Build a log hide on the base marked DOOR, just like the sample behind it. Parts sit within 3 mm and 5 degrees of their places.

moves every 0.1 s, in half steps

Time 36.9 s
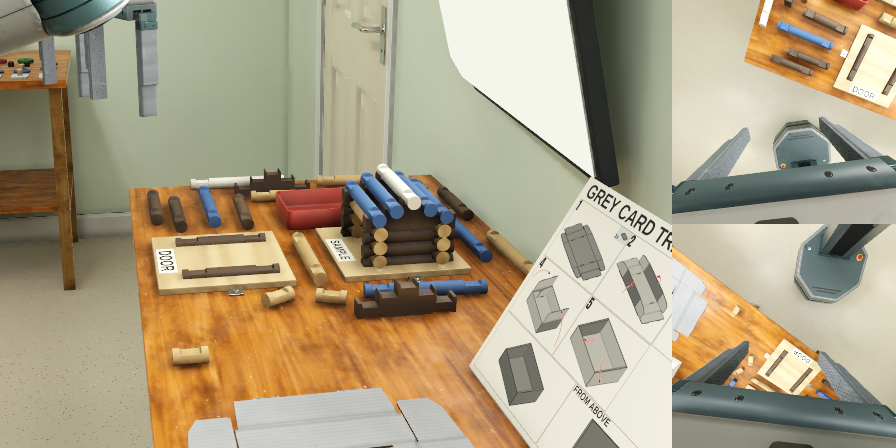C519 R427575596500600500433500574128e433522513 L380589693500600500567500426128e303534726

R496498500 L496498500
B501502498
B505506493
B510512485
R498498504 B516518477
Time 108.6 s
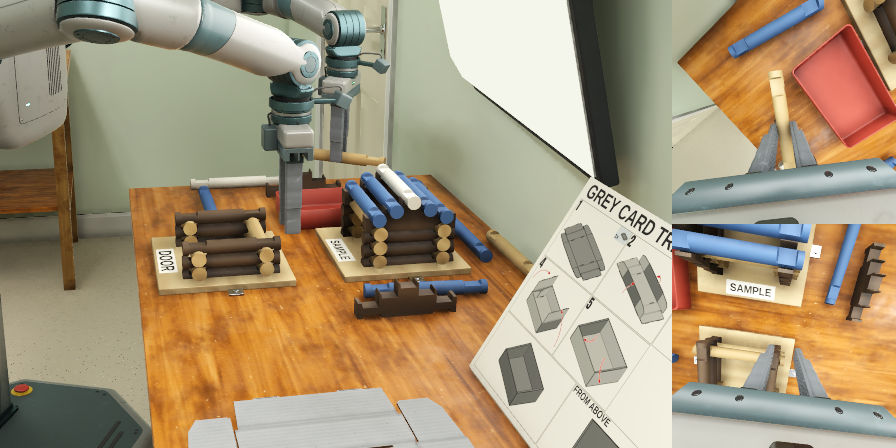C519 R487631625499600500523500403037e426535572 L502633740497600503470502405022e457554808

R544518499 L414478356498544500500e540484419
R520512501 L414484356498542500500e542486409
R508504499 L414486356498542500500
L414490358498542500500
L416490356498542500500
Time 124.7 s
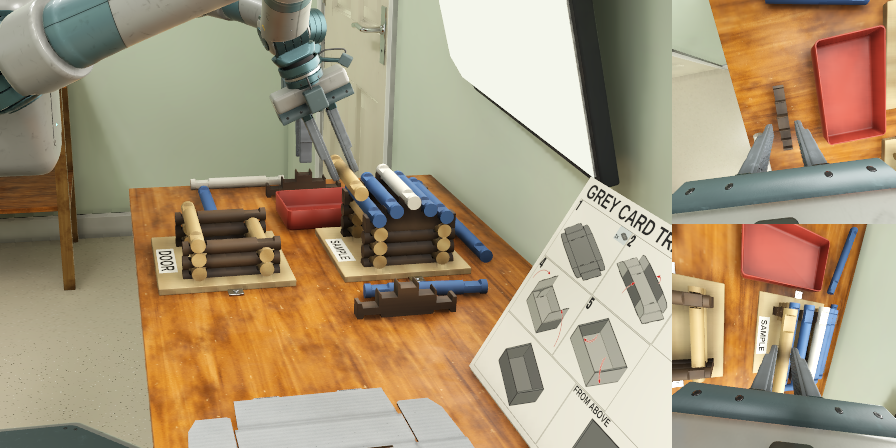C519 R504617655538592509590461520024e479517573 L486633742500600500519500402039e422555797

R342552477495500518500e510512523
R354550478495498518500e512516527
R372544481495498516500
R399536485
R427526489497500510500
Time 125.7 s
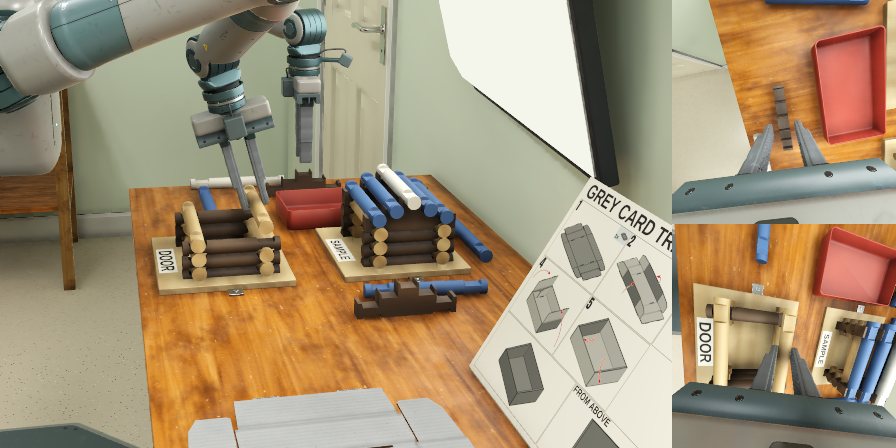C519 R469629650524597506594475522024e482521579 L486633742500600500519500402039e422555797

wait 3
R500508500 L498518500500498500500
R500518500 L498540500
R498528500e511522511 L496560500e508528495
R498530498e509522511 L498562500
R498522498 L498552500
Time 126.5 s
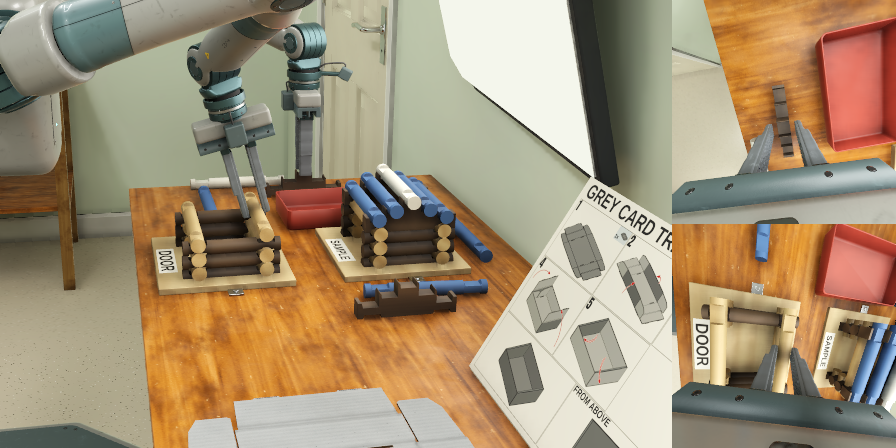C519 R469633650524597506594475522024e484524581 L486642742500600500520500402039e423558797

R498516498 L498538500
L498520498
R498502498500500500510 L498510498500500500460
hold
L500498500
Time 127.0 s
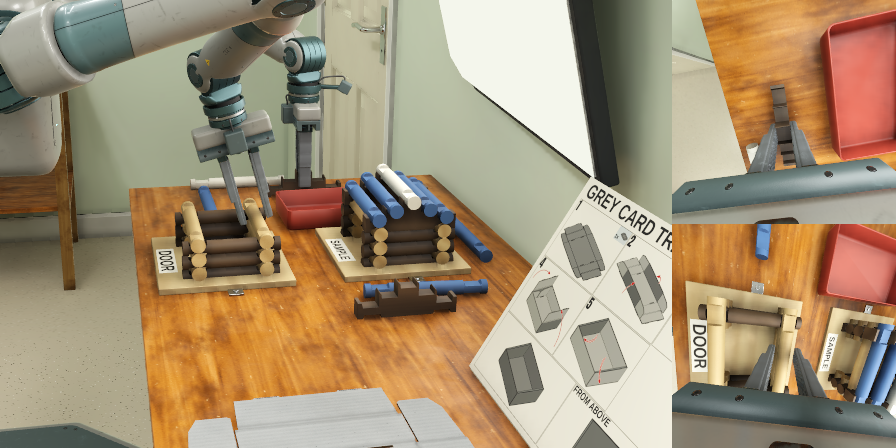C519 R469635650524597506594475522034e484525581 L486647742500600500520500402023e423561796

R498494498
R496492498
R494486498
R494480496 L500496498
R492468497 L500484496
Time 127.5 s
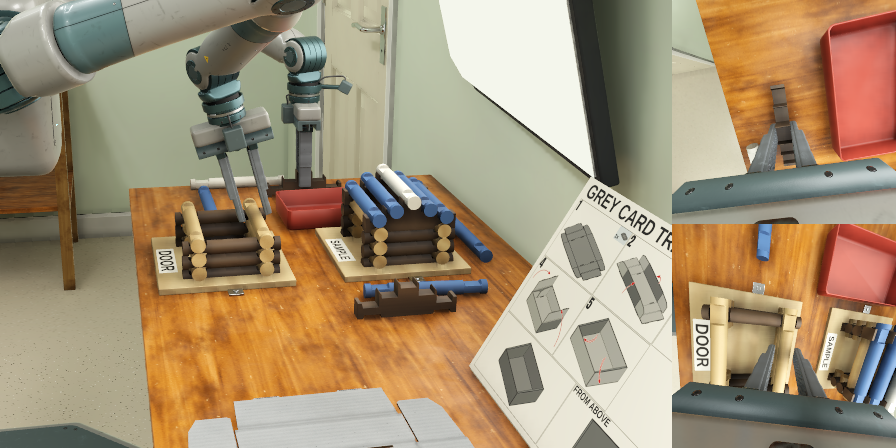C519 R469633650524597506594475522034e484524581 L486647742500600500520500402023e423561796

R491458493500498500506 L497468490
R501458486500490500500 L490446465
R516464475498480502500 L479430431502498500500
R537476459498468506500e474488412 L473424394e542456463
R554484446497458508500e470500390 L467424366500498500500e558454448
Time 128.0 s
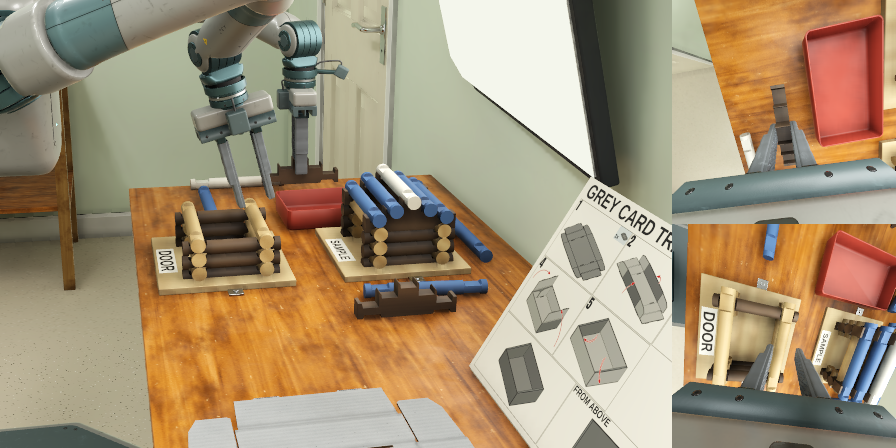C519 R471626647522597507592477532040e480519572 L484637733501600500521500402023e426556794

R568492435497448508500e466512380 L463436348e567458431
R577498430497442508500e469540378 L461446340e574466415
R583504428495440508500e472558386 L461456338e584472406
R585508428495438508500 L462462336500500502500e581472394
R585512426492438507500 L462468334
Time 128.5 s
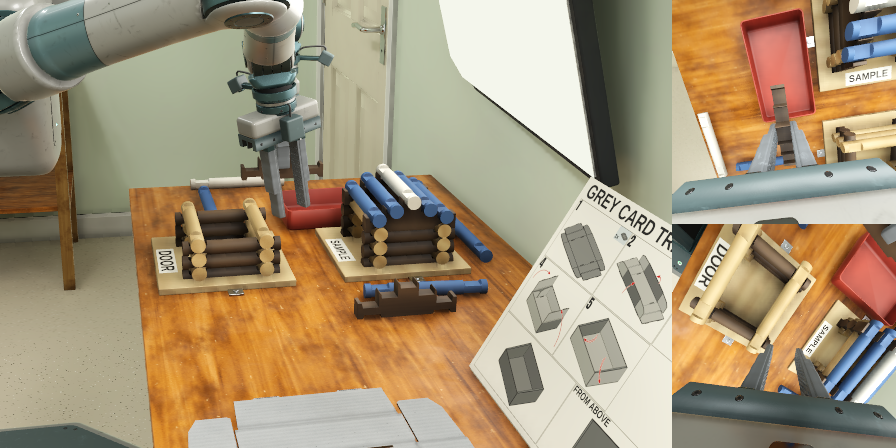C519 R487626632511599511573484566040e473526547 L476625700500600501521501402023e442548776

R585512426492438505500 L462470334498500502500
R583512426492438503500 L460476334
R583512426490438503500 L462480334
R585514426490438503500 L464484334498498500500e556486350
R585514428490438503500 L464488334
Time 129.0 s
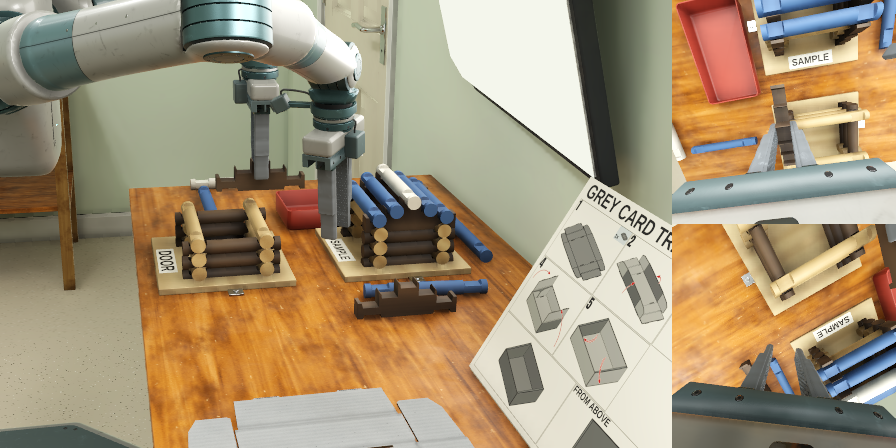C519 R506629616503600509537491593040e470534537 L469621664499600501522501402023e457544747

R585514428490438501500 L466494336
R583512428490440499500e511520507 L467500338
R577510432490444499500e511516509 L470506356
R570510439492450499500e513514513 L473512378498498498500
R559508452492458499500 L482514413
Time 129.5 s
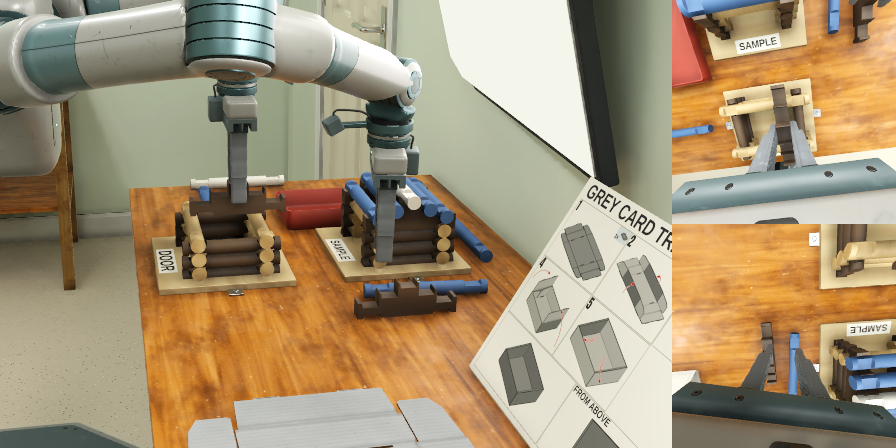C519 R523632601499600503495497600040e471539537 L463621631499600501523501403023e462543715

R548506463494466496500 L488512445
R534502474496476496500 L494506472498500498500
R521500483496484496500
hold
hold
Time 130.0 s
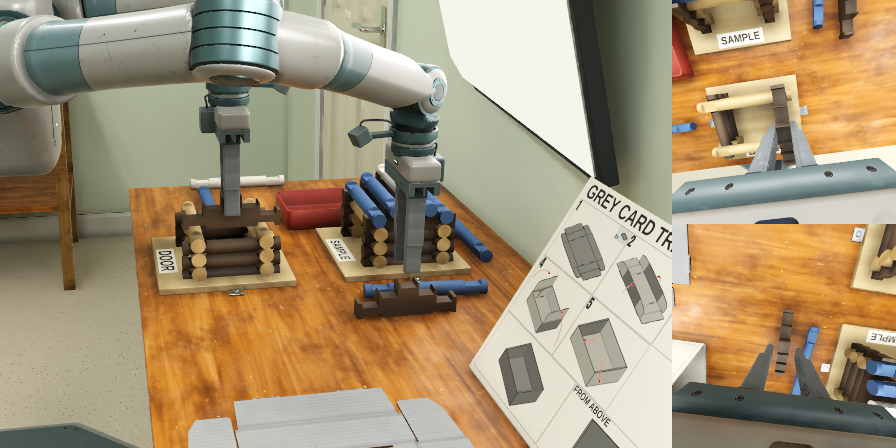C519 R531633595500600500477500597040e472540538 L461623624500600500523500403023e462544708

hold
R498498502500500500500
hold
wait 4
R498496502 L496498502
R496496504 L496498504
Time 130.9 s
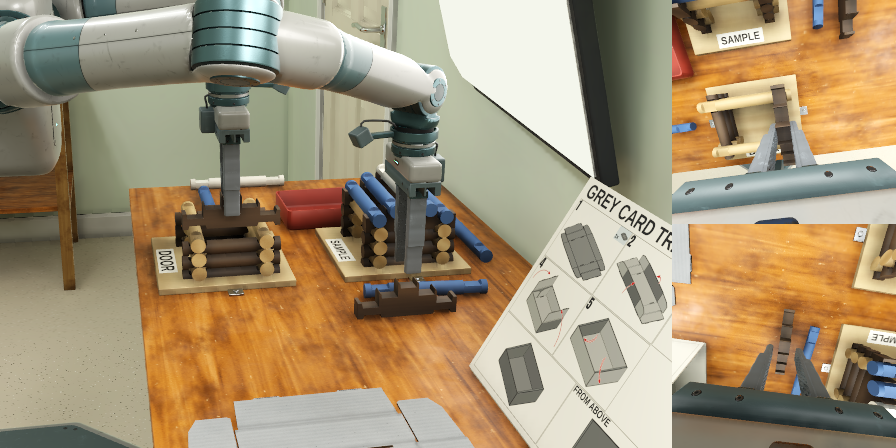C519 R531633595500600500477500597040e472540538 L461623624500600500523500403023e462544708

hold
hold
hold
hold
R498518500 L498508502
R496540500 L498518502
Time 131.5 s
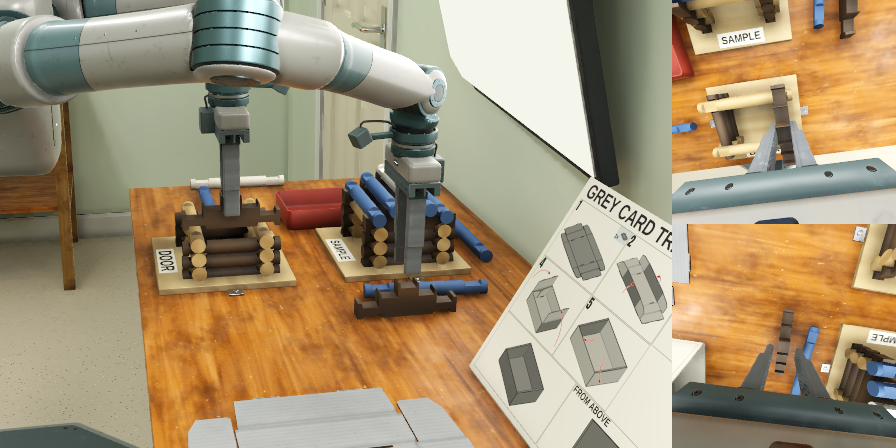C519 R531635595500600500477500597040e472540539 L461624624500600500523500403023e463545708

R496558500 L498526502
R498560502 L498526502
R498552502 L496522502
R496538502 L496514500
R498520500 L496508500
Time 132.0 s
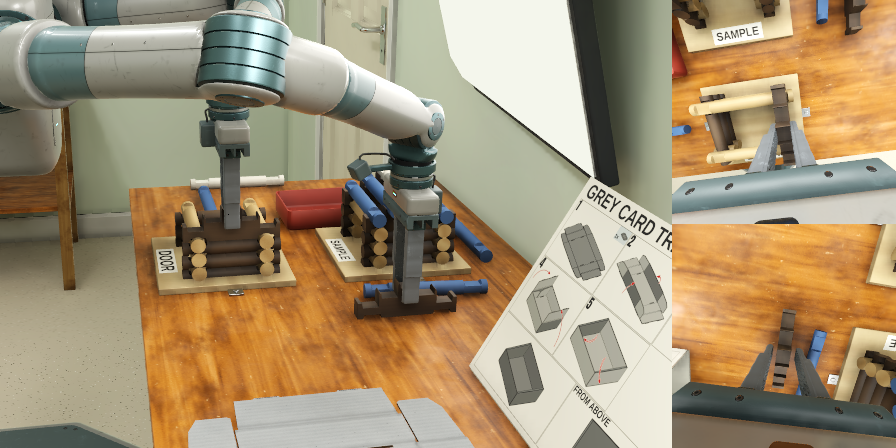C519 R530646596500600500477500597040e474546540 L461629624500600500523500403023e463548708

R498508500500500500460 L498502500500500500511
hold
R500498502 L498496502
L498494502
L498490502
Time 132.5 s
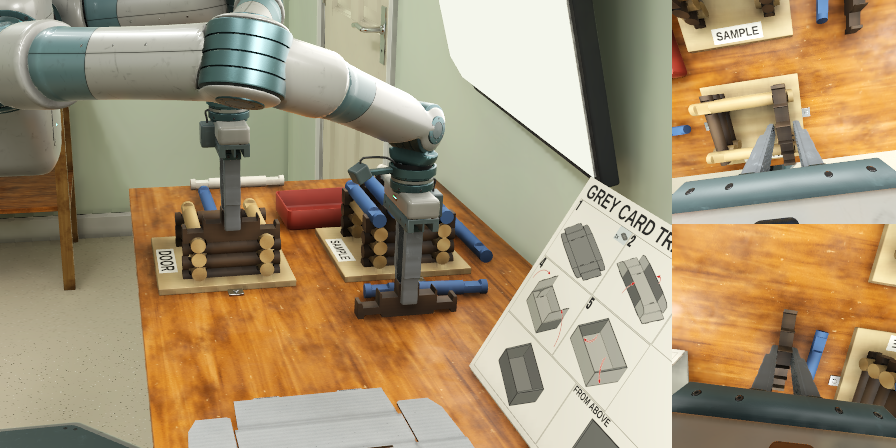C519 R531647595499600500477500597023e475547540 L461629624500600500523500403034e463548708

L498480502
R498496502 L498470500
R496484502 L498450502
R490468507e498482502 L496436506500504500506
R469444520500502500500 L490438527500514500500
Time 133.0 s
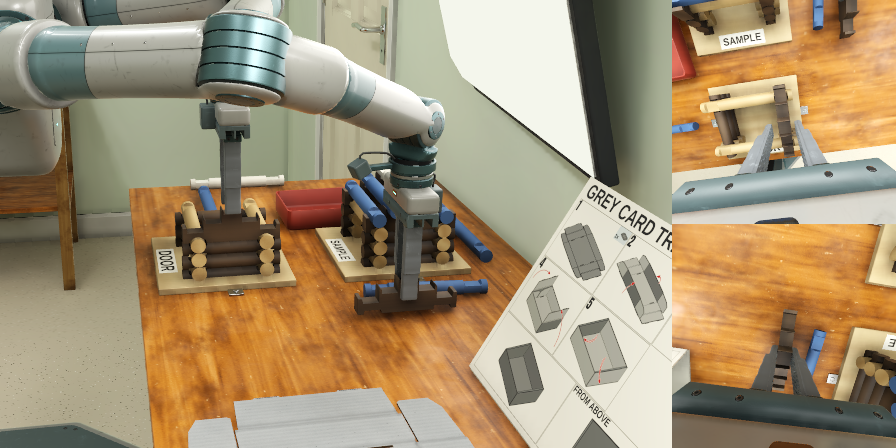C519 R530644596500600500477500597023e474546540 L461620625500600500522500402040e462544709

R441426540498504500500 L484456553498530498500e496476552
R412414562496504502500 L476482588498546500500e496494586
R393410580496504504500 L470502616498560500500e492506613
R384410588497502508500 L467520633500568500500
R378412595497502508500e503440536 L466532641502572500500
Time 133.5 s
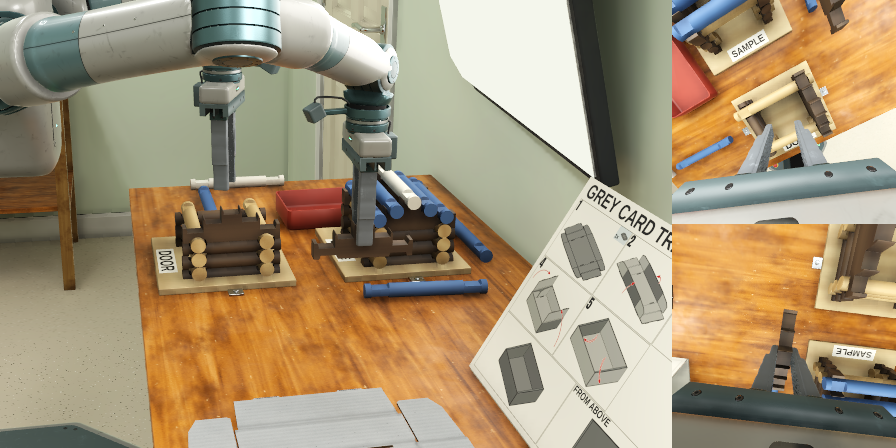C519 R511627610498600498480502598023e472535540 L456619645501600499484499401040e461542728

R378416597499502508500e507438548 L464538643502572500500
R377422601499502508500e510438559 L462538643502572502500
R375436607499500508500e515442571 L462538643502572502500
R374454613e520448585 L462540643502572500500
R370480615500498502500 L464540645502572500500
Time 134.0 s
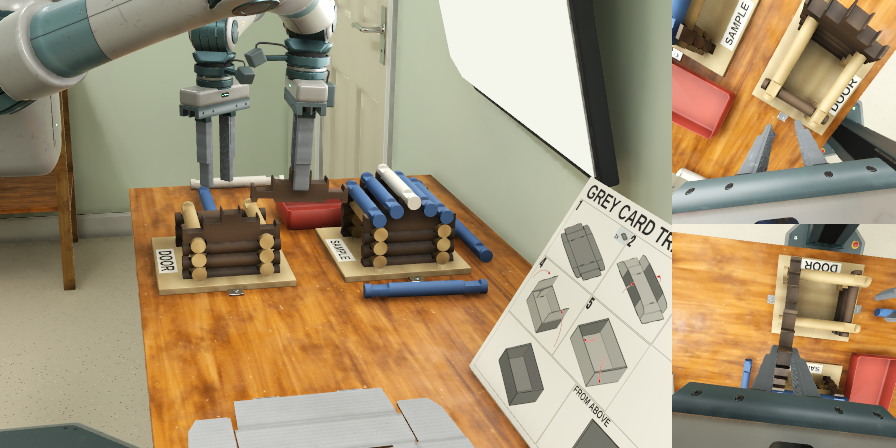C519 R486613632495600497480502598023e474521553 L449627676500600499436499423040e453549757

R370504613502496500500 L464538643502572500500
R369526609504496498500e530480618 L464536641502572500500
R373538605506496496500 L465536633502568500500
R386540594506498494500 L470532616502560500500
R401538581506498496500 L475526596502550500500
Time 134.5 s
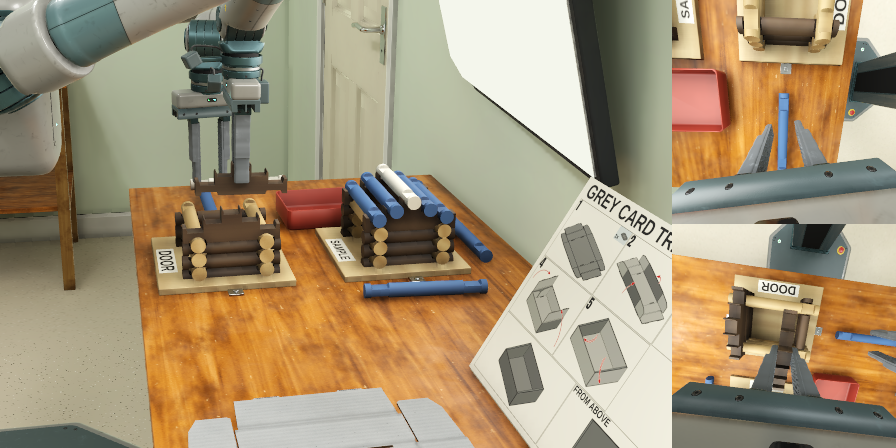C519 R460619654499600498478502598023e480516578 L443635704500600499407500463040e435556786

R428530559504498498500 L483518567502536500500
R452522537e508506564 L487512545502524500500
R475512518502500500500
R488504507 L497500508
L498498500
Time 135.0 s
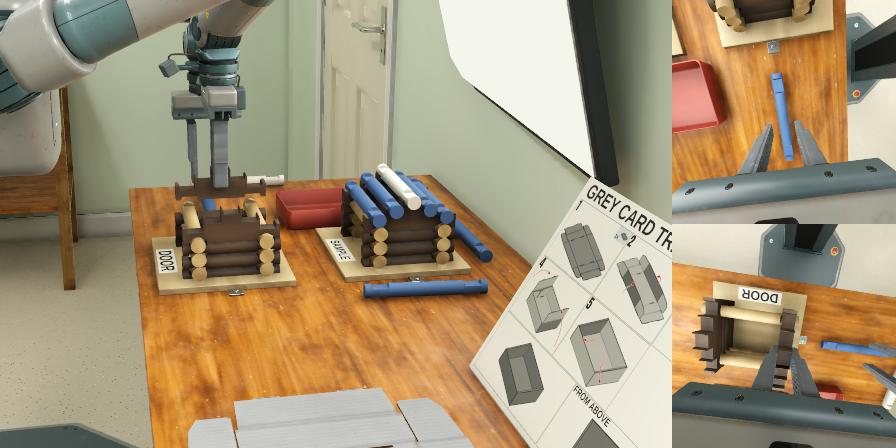C519 R453623661500600499477500597023e481516592 L441637712500600499403500477040e426558794

hold
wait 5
R500500496 L500498496
hold
L500498496
hold
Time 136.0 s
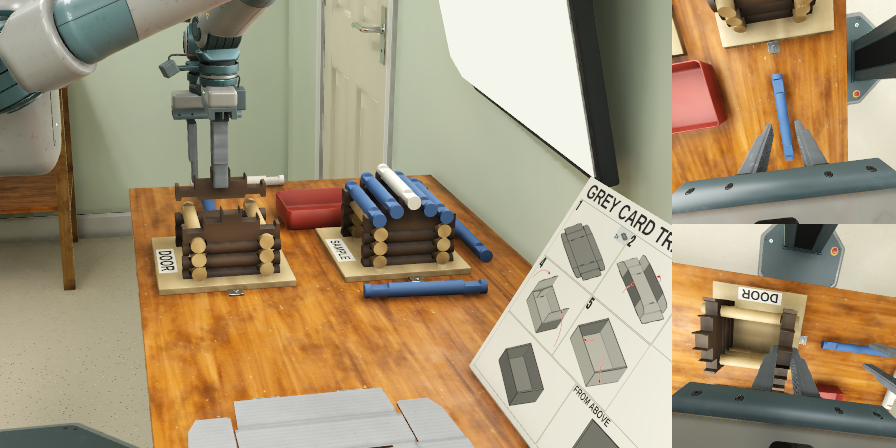C519 R453623661499600500477500597023e481516592 L441637711500600500403500476040e426558794

hold
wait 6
R498508496 L500520498
R498518496500498498500 L500542498
R498526496 L498560498
R498528498 L498562498e504542496
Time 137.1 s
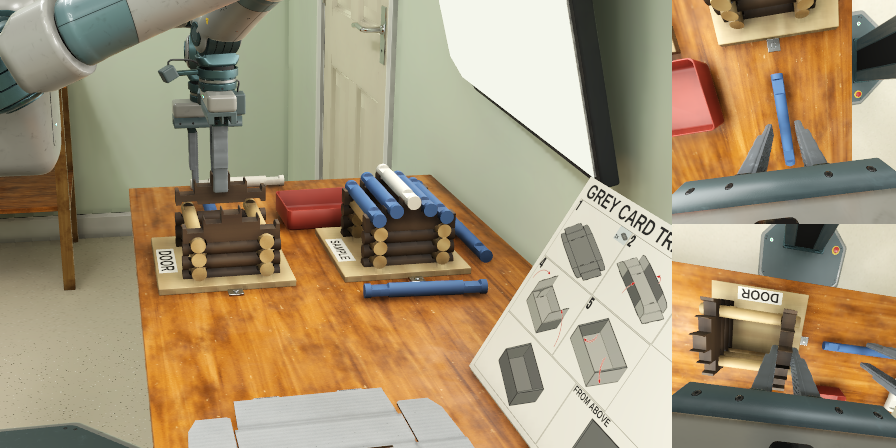C519 R453626660500600499477501597023e482518592 L441643711500600500403500476040e427562794

R498522498 L498552498e504530496
R498516498502500500500 L498538498e504522494
L500522498
R498502498500500500511 L498510498500500500460
R498500498500500500500 L500502498
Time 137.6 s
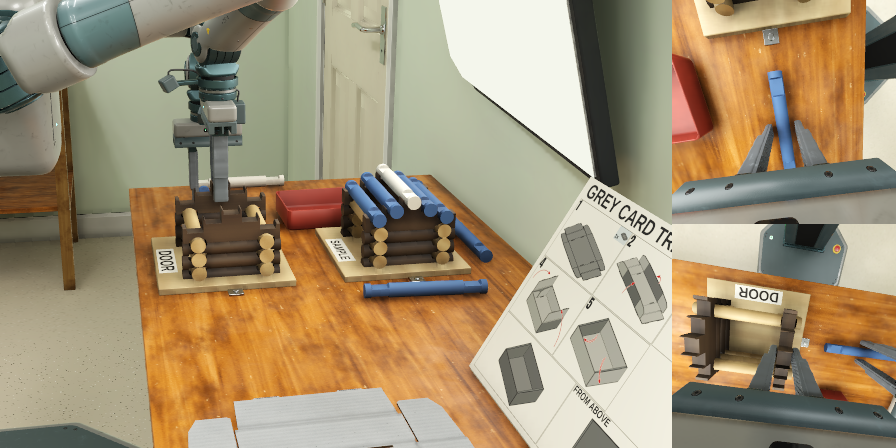C519 R453629660500600500477500597034e483520593 L441651711500600500403500476036e427567793

R498498498
R498494498
R498490498
R498482498
R498472498 L500496498
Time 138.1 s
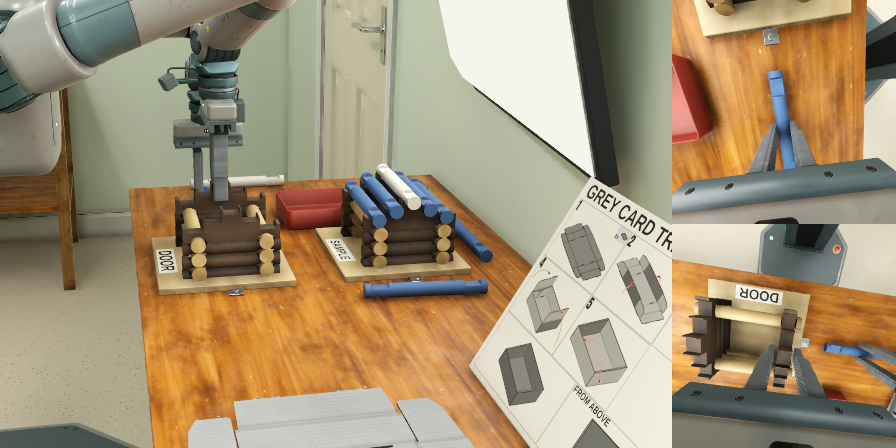C519 R452628660500600500477500597034e483519593 L441651711500600500403500476022e427567793

R500452498e485468485 L498484496
R504438496500500500506 L497468492
R519440487 L496440476498500498500
R540456471 L497416456496498496500
R569478451500502502500 L497388432492498495500
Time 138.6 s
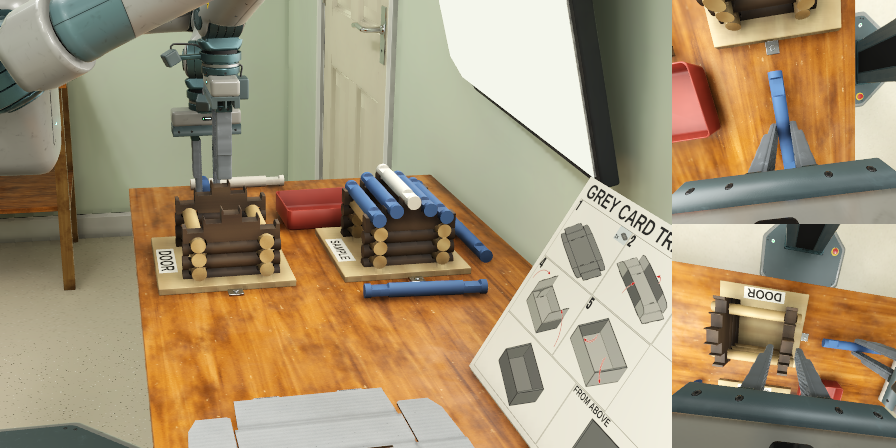C519 R455617659500600500476500597040e479513586 L441643708501600498403501476022e429562791

R594496433e495526398 L496374414490498495500
R607514420500504500500e495538394 L497374398490498497500
R614526414e493544398 L498386384490500499500
R616532412498504498500e493548406 L501414366
R616534410e492548416 L504444353498502500500
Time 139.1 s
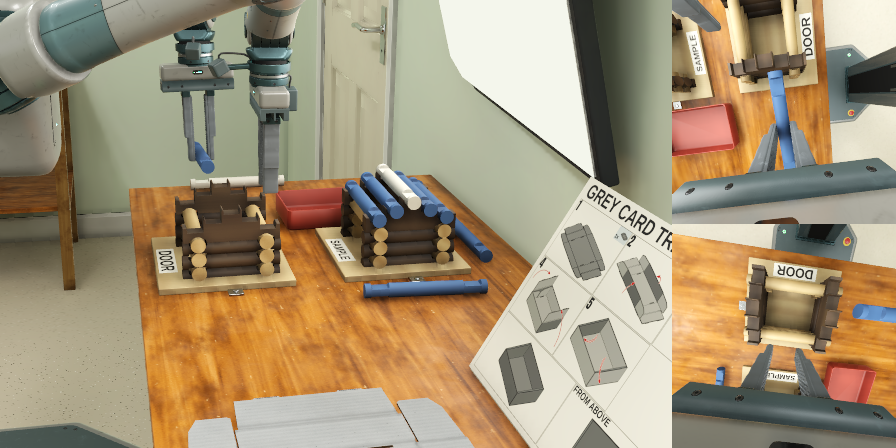C519 R477620643499600500479500598040e478521564 L441618687504600492403502475022e441545776

R616534412498504498500e491546426 L507472343502502502500
R618532412e492546436 L509490339504504502500
R618534414498504498500e492542446 L509502339506504502500
R621532417 L507512347506502502500
R623534427498504498500 L503526371506502502500
